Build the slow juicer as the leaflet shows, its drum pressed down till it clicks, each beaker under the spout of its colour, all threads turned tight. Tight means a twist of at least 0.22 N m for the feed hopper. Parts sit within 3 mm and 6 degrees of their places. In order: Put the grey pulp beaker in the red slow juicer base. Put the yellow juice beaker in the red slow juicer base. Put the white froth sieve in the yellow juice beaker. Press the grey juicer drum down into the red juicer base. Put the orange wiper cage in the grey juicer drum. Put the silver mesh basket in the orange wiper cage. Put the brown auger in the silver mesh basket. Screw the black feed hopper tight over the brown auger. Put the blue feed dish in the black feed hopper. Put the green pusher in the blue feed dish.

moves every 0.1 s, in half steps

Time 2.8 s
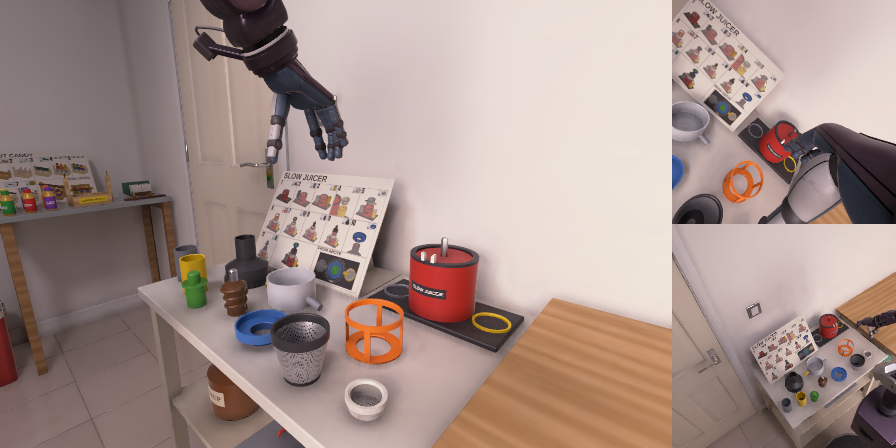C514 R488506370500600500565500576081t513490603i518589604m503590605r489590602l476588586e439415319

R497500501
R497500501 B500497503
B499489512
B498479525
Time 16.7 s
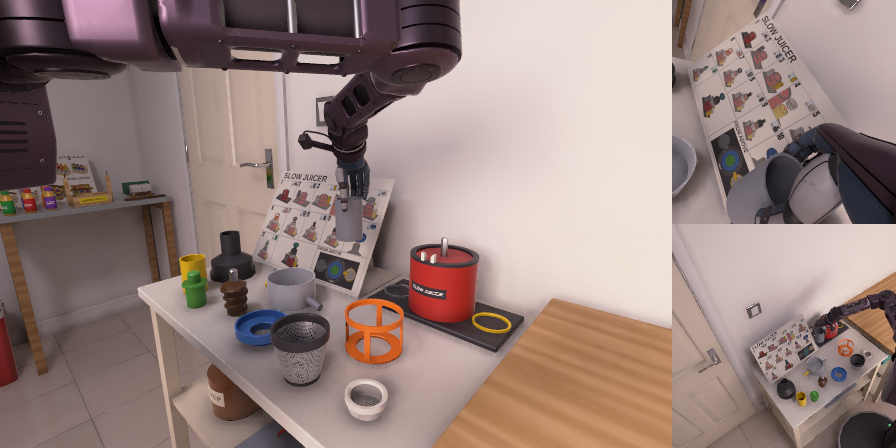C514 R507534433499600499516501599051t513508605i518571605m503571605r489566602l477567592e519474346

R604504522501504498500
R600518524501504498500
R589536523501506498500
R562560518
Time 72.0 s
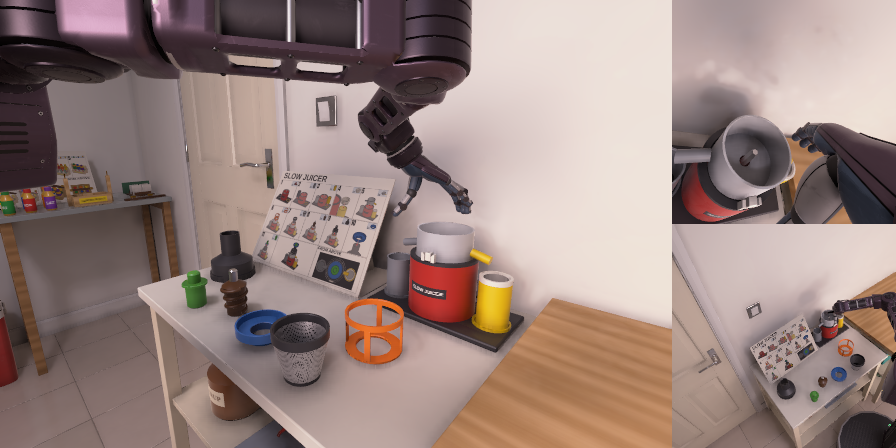C514 R540536410501600501599499516081t513477596i518603595m503604595r489606592l475601575e520478341

R417494433497478501500t499500500
R416504432496478503500t500497498
R420524437498476504500
R426542442499476502500
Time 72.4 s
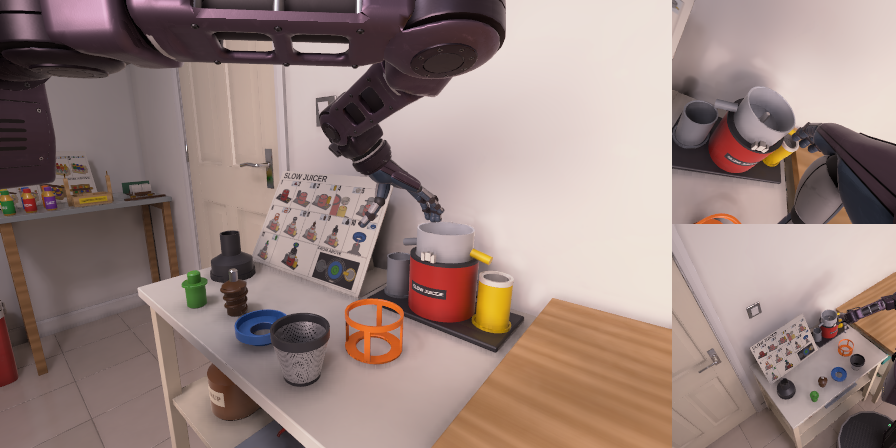C514 R524539396501600500595499532081t513475594i518604594m503605595r489606592l475601575e521476327

R438566450499478502500t500499500
R454582463499478502500e501512489
R469588477499478502500e503510508
R481584488499480502500e500514513
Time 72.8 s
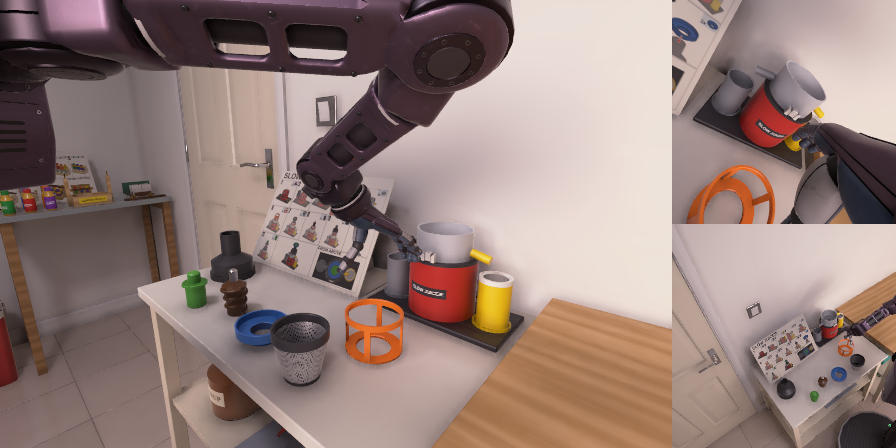C514 R515554389500600500589500546081t513475594i518604594m503605595r489606592l475601575e521478325

R492564494500486500500e500516513
R496544495500490500500
R496520498
R496508500
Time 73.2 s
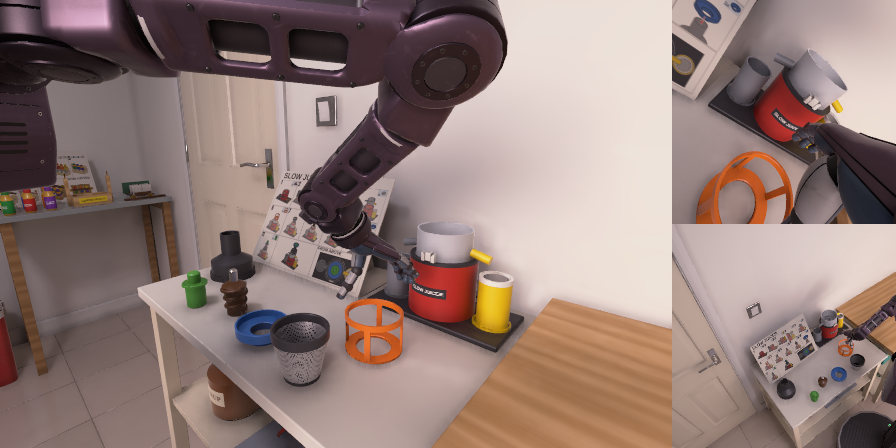C514 R514564388500600500585500553081t513474594i518604594m503605595r489606592l475601575e521481327

R497500501
hold
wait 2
R499500502
hold
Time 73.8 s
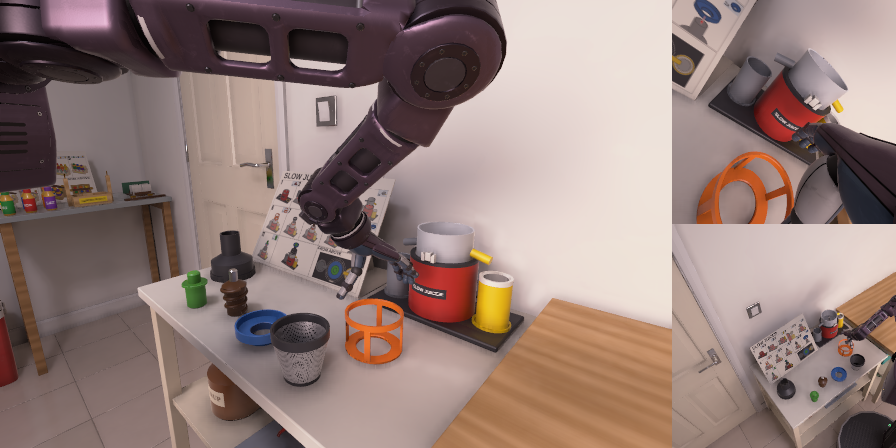C514 R514564389500600500585500553081t513474594i518604594m503605595r489606592l475601575e521481328

hold
hold
R497514501t500502501i500501500r500497502l501498502
R497530501t500505503i500499501m500499501
R497536501t500501501i500501500m501500500
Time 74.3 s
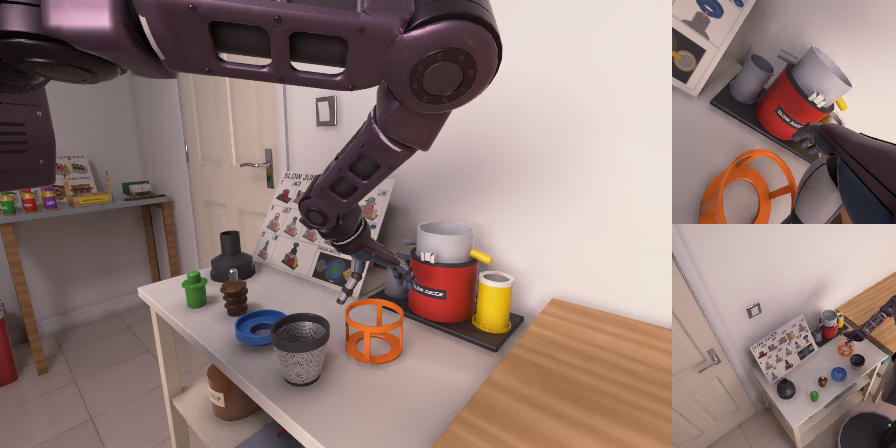C514 R514568389500600500585500552081t513476595i518604595m503605595r489604594l476600576e521482330

R497534501t500504502i500498501m500498501
R497530501t500499500i500498502m500498502e497518510
R497526501t500502501m500499501
R498516499t500506503i500496503m500498501
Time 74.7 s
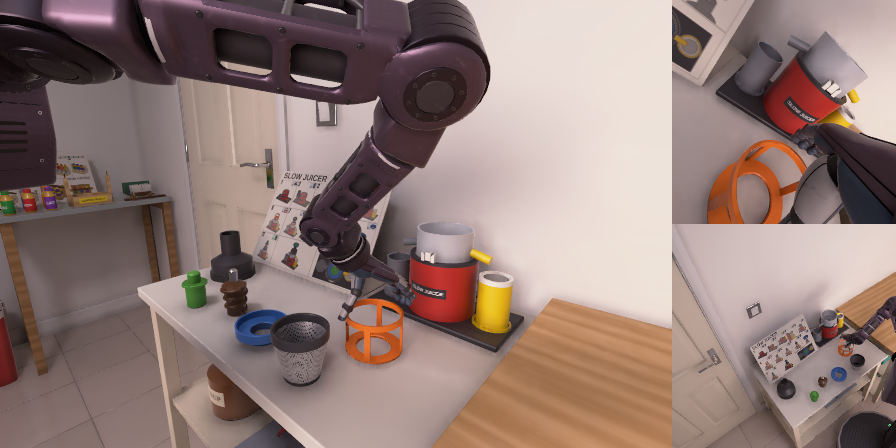C514 R514574389500600499585500552081t513478597i518602596m503603597r489603594l476599577e520485333

Rt500499499i500499500m500499500
hold
Rt500498500i500493504m500495504r500494504l500495504
Rt500510506i500489507m500489507r500488507l500490508
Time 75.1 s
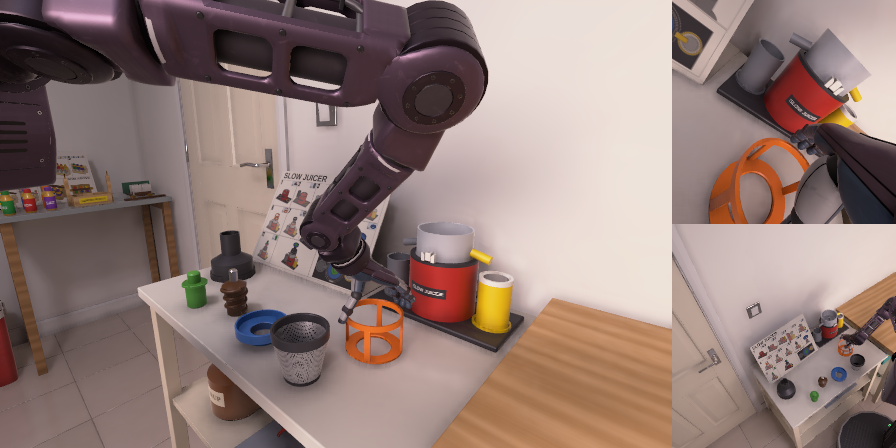C514 R514575389500600500585500552081t513478596i518600597m503601598r489602595l476598577e520486334

Ri500489507m500489507r500488507l500490508
Rt500511505i500495503m500490505r500490505l500495504
Rt500505503m500500499l500495503
Rt500513504i500493502m500500499r500501500
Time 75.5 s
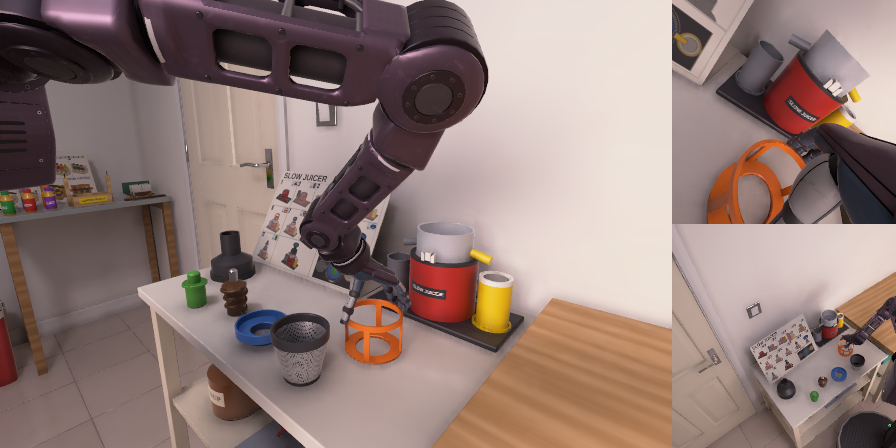C514 R514575389501600500585500552081t513481600i518594602m503594603r489590602l476588585e520486333

Rt500519506i500491503m500499499r500498501
Rt500522506i500490503m500497500
Rt500520506m500496501r501498501
R498504499499500502500
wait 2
R498484499
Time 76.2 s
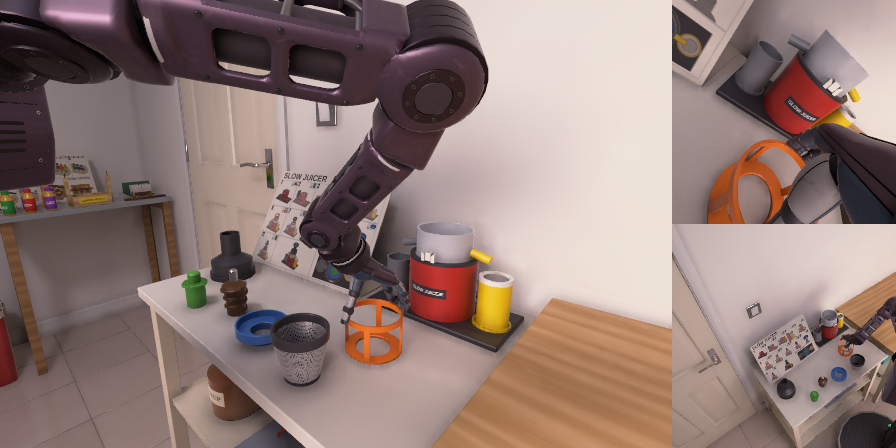C514 R514575389500600500585500552081t513483600i518594602m503594603r490591602l476586586e520486333

R498462499499498502500
R499438502500488500500
R499424502500478500500t500511502i500497501m500497501r500498500
R503410504500470500500t500507501i500498500m500496501
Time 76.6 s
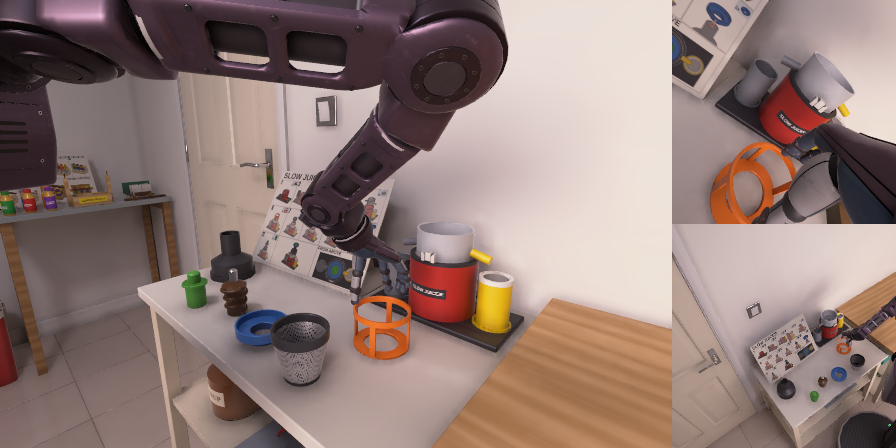C514 R514563389500600500581500559071t513502606i517581607m503590604r490589603l476586586e521481325

R504420505500472500500t500489497i500506498m500497501l501499501
R503458504500484500500t500487497m500499501
Rm500500501
Rl500501500
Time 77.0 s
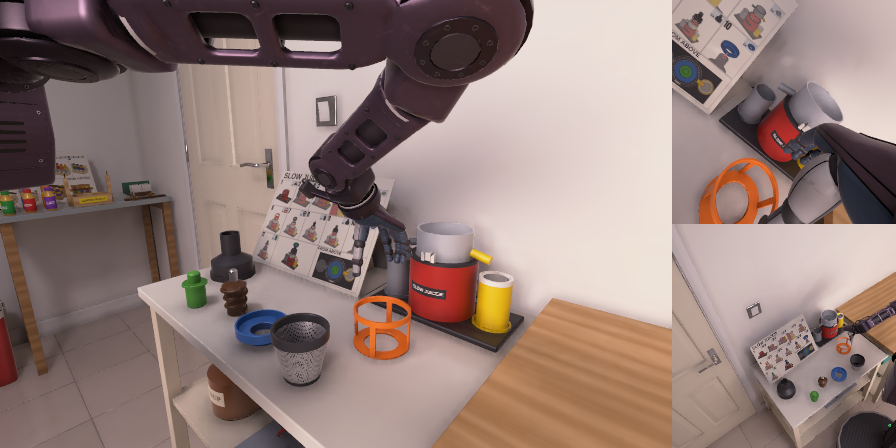C514 R515553390500600500572500569081t513493604i518586605m503588605r490588602l477586587e520478316

hold
hold
R498502499500496500500t500496499i500505498m500506498r500506498l499506496
R499504502500490500500t500488494i500517490m500517490r500517490l499515488
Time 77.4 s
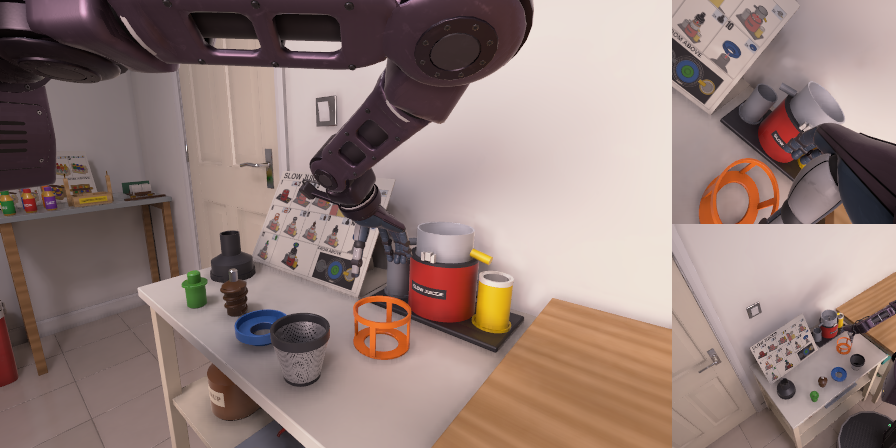C514 R515553390500600500571500570081t513490603i518588604m503589605r490589602l477586587e520478316

R501508503500486500500t500484491m500515491
R501512503500482500500m500511493
R502516501500474500500
R504520502500468500500t499498498l499503497
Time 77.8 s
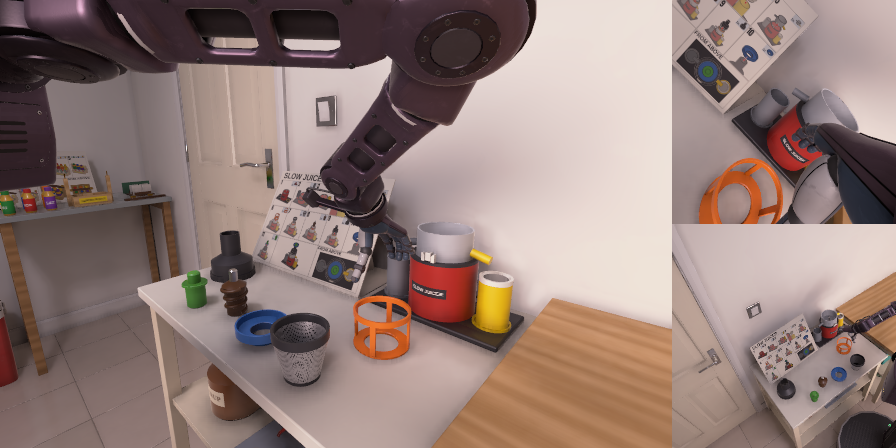C514 R516556390500600500558500582081t513475595i518604595m503604596r490605593l476599577e520478315

R504522502500466500500t500499499
R503522504501464498500t500499499
R503520504501466498500
R503518504500470500500
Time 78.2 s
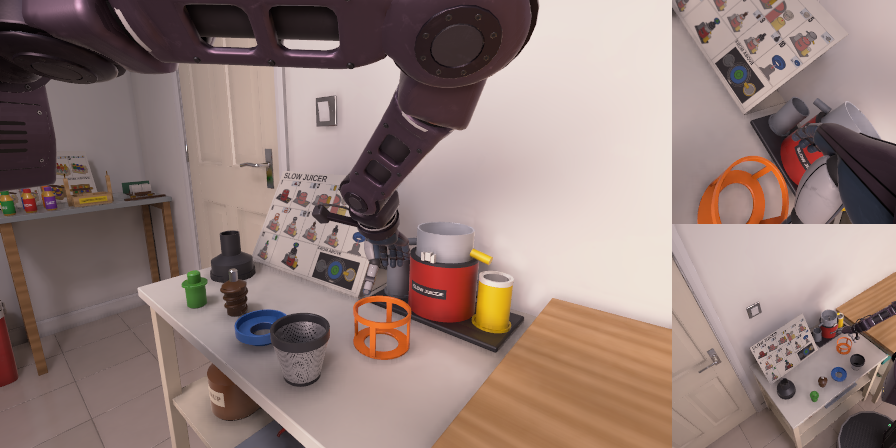C514 R517561391500600500535500594081t513474594i518604595m503604596r490605592l476600576e520478315

R501514503500478500500
R501508503502484501500
R499506502502488501500
R500504500500492500500
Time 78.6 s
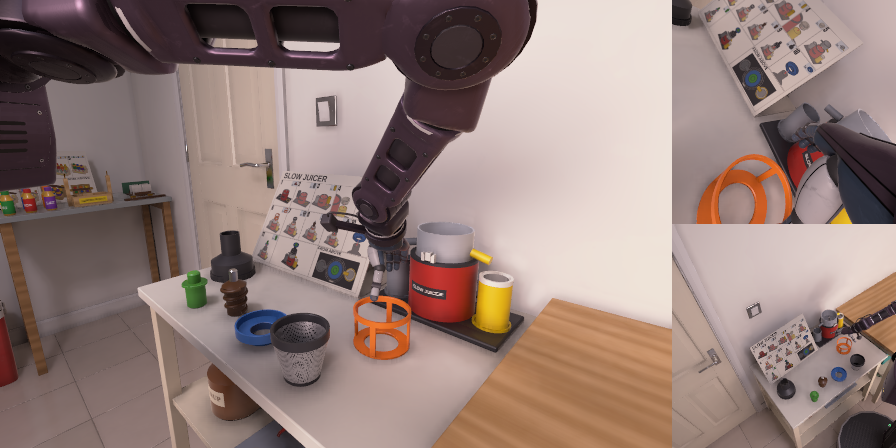C514 R518563391500600501524500597081t513474594i518604595m503604596r490605592l476600576e520478315

hold
hold
R497500501
hold
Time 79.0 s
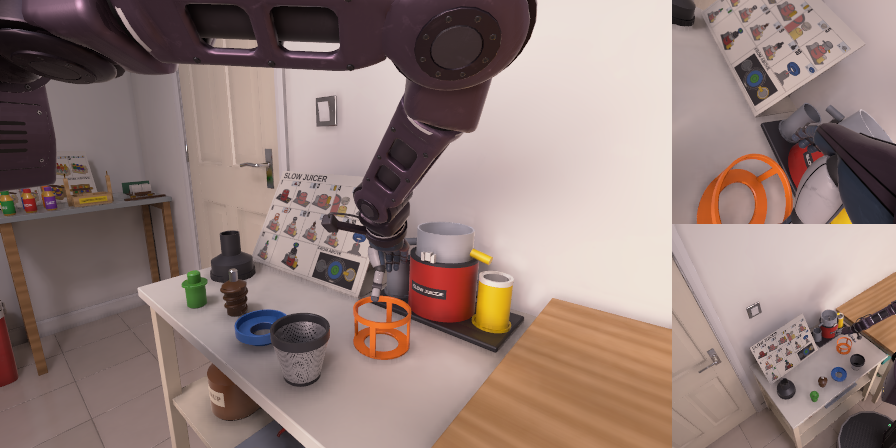C514 R518563391500600500523500597081t513474594i518604595m503604596r490605592l476600576e520478315

R497502501t500503502i500498502m500498502r500498502l500499501
R497518501i500498501m500499500
R497534501i500498502m500498502
R498540499t500503501i500498501m500498500
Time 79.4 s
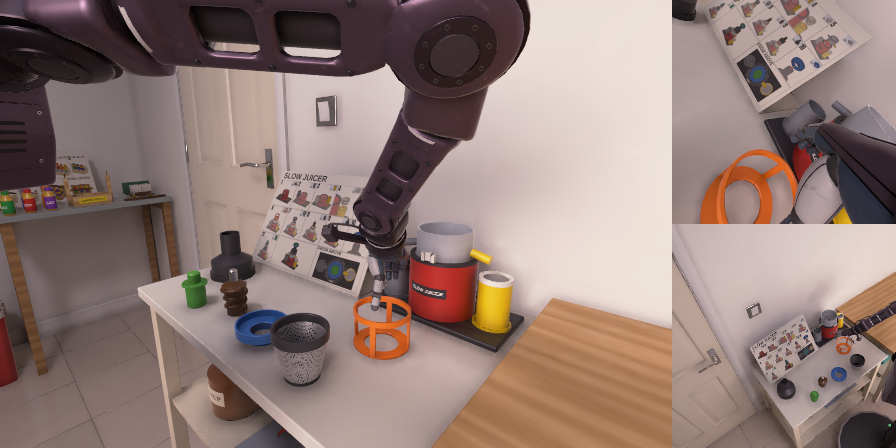C514 R517568391500600500523500597081t513477596i518602596m503603597r490603594l476598578e520480318

R498540499t500501500i500499500m500499500
R498536499m500499500l500501499
R497530501t500499500
R497516501498500499500i500501500
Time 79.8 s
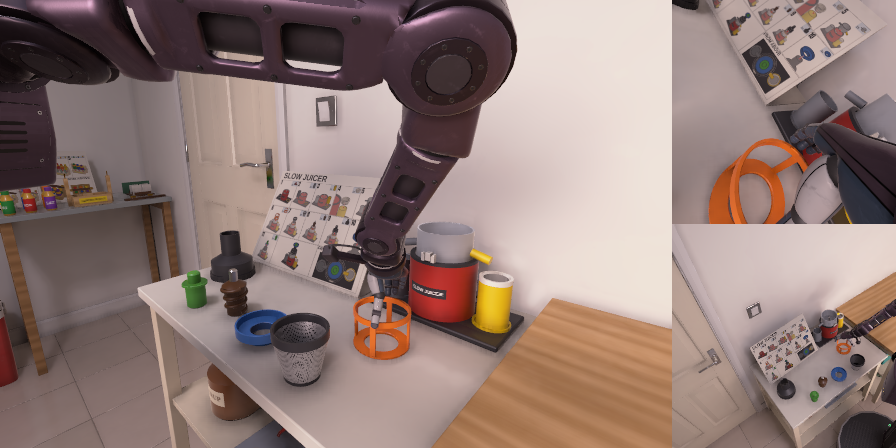C514 R517575391500600500523500597081t513478596i518601596m503602597r490603594l476598577e521482323

hold
Rm500501500
Rt500502501i500495504m500495504r500493504l500495505
Rt500512507i500488508m500489508r500487508l500489508
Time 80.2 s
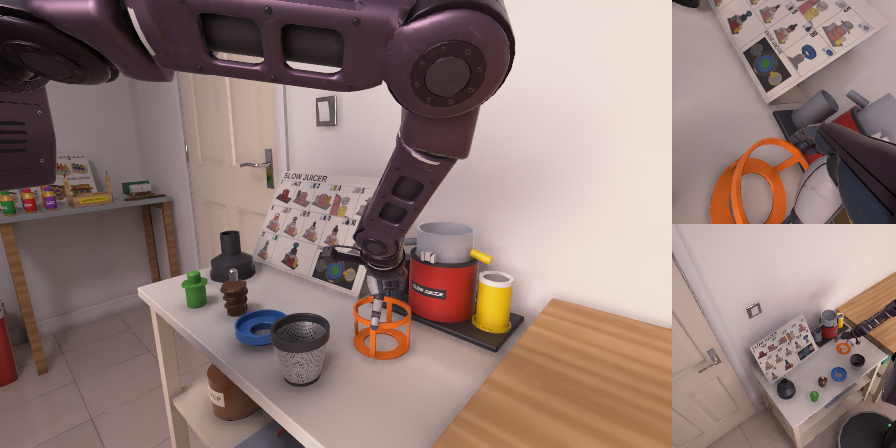C514 R517575391500600500523500597081t513478597i517600598m503600599r490600596l476596580e521483323

R500500500i500487508m500488507l500489508
Ri500491504m500493503r500495503
Rt500502500i500495502m500499499r500495501
Rt500504500i500494502m500499499
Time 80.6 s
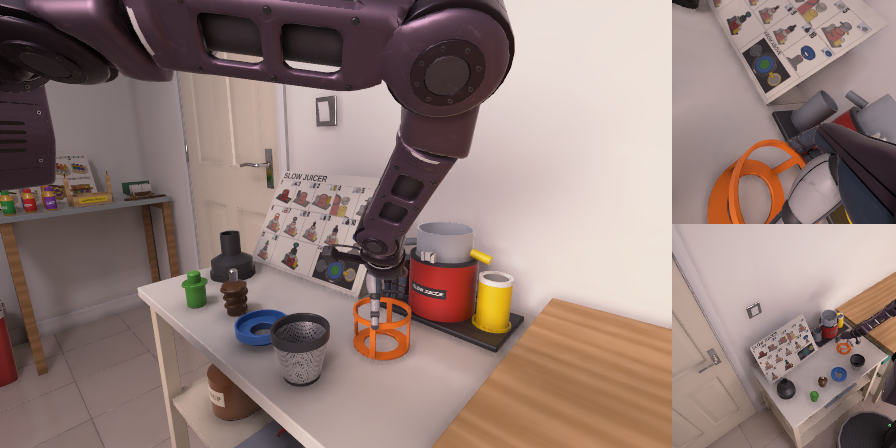C514 R518575391500600500523500597081t513481599i518594602m503593603r490590602l477584588e521483323

Rt500510503i500492503m500498500
Rt500512504m500496501r500497501
hold
Rt499510503m500497501
hold
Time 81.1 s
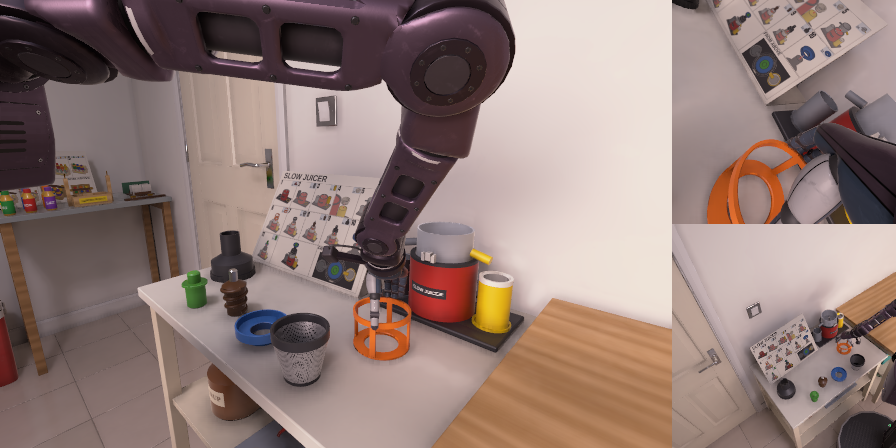C514 R518575391500600500523500597081t513483600i518594602m503593603r490590602l477584588e521483323

hold
R500486500
R500466500
R499444502500502500500
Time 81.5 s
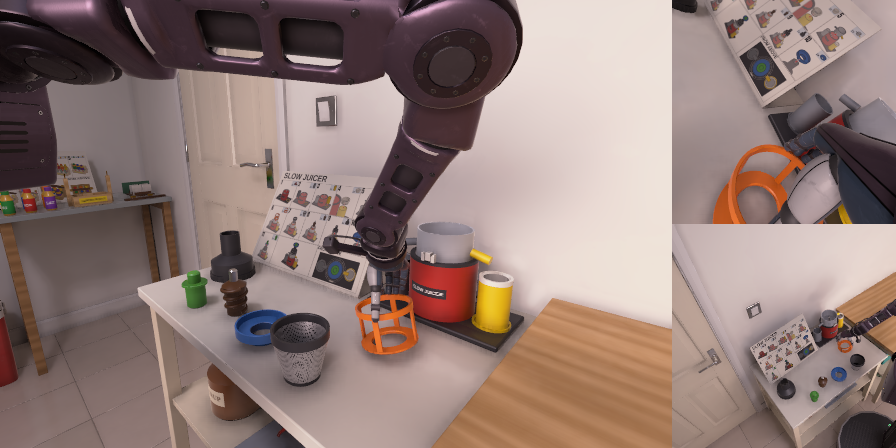C514 R518570391500600500523500597081t513488602i518586605m503592604r489589602l477584588e521481321

R497430501500506500500t497507501i499493502m501492502r501498501l500501500
R500414504500510500500t500508502i500495502m500494502r500498500l500502499
R504406506500510500500t500495500i500504499m500498501r500501500
R503438504t501498501
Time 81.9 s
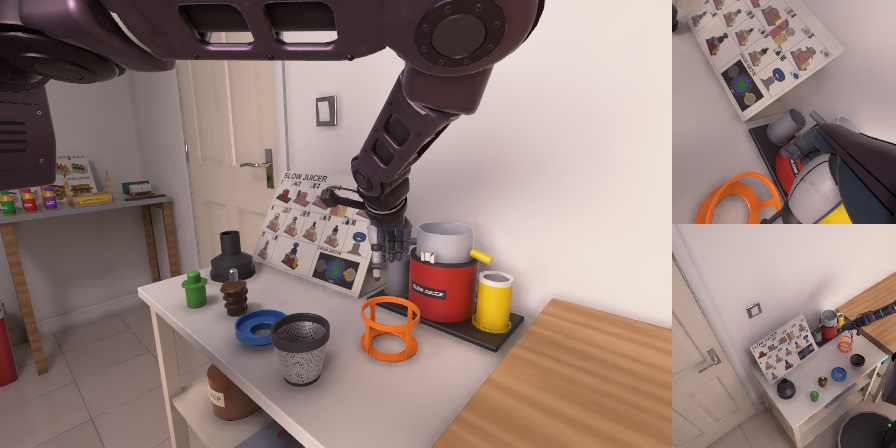C514 R519552392500600500529500596081t512491604i518583606m503586606r490587602l477586587e519477312

Rt501499501i500505499m500499500r500499500l500499500
Rt501502501i500502499m500501500r499500500l500501500
R499500502
Rt500499500i500502500m500502500r500502500
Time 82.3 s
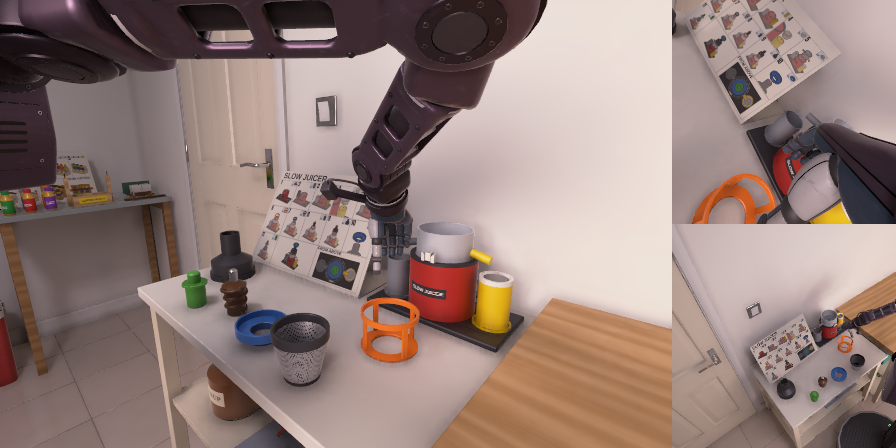C514 R519551392500600500529500596081t513492604i518587605m503587605r489588602l477587586e519476311

R499508497500504500500t500491496i500513493m500513494r500513493l500510493
R502522496500510500500t500483491i500517490m500517490r500517490l499514489
R505536494500518500500i500516490r500515491
R507546490501522498500t498490493i500511492
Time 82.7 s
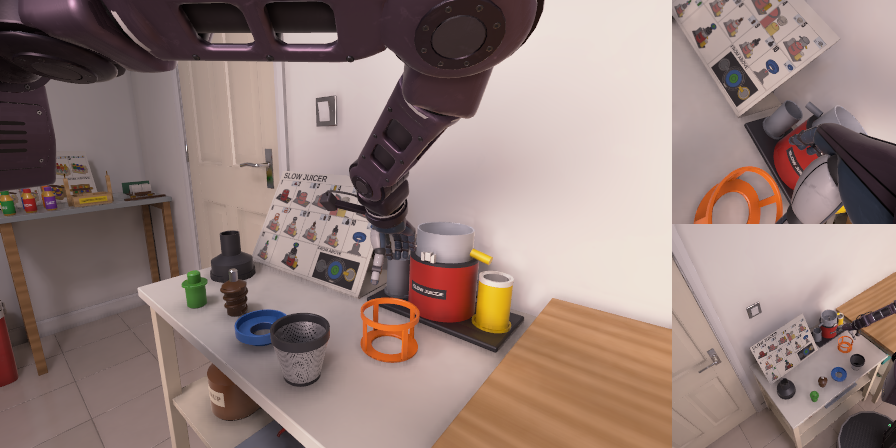C514 R520557391500600500538500592081t513476596i517601598m503603597r489604593l476600576e519477312

R506544492501520498500i500507494
R503534495500516500500t500499499i500504496l500501499
R502518496500510500500t501499499i500503496
hold
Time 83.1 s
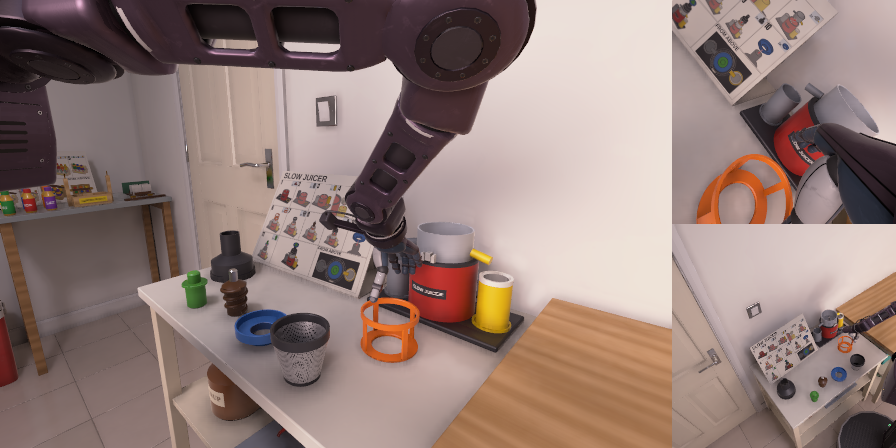C514 R521563390500600500547500588081t512474594i517605596m503604596r489605593l476601575e520479316

hold
R497500501i500499499
hold
Rt500501501i500498502m500498502r500497502l501498502
R497512501i500501500m501500500
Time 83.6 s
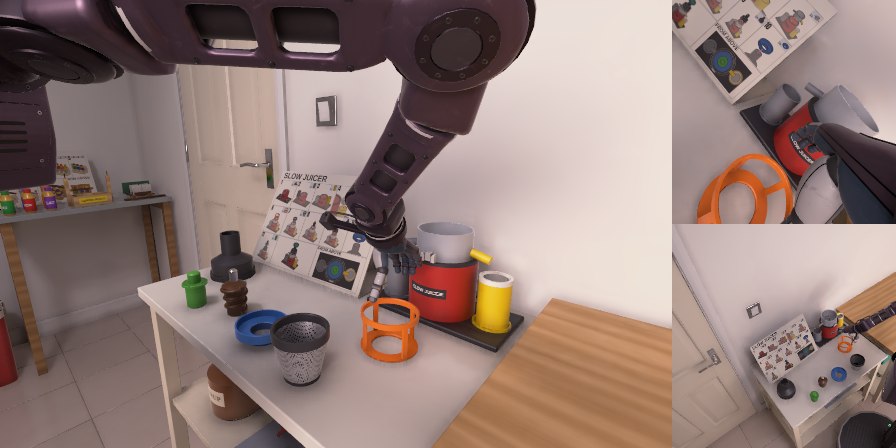C514 R521563390500600500547500588081t513474594i517604594m503604596r489605593l476601575e520479316

R497528501t500499500i500501500m500499501r500499501
R498538499t500501501i500499501r500499501
R498540499t500505503i500496502m500498501
R498536499t500502501i500498501m500501500
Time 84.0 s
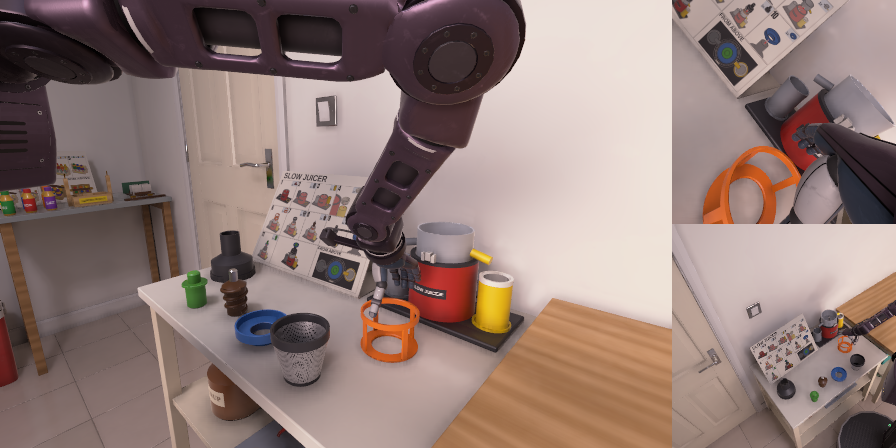C514 R521571389500600500547500588081t513476595i517603595m503603597r489603595l476599577e520481320

R497532501t500504502i500497502m500498501
R497520501t500499499i500501500m500501500
R497508501t500503502i500498501m500498501
Rt500499499i501500500m500500501
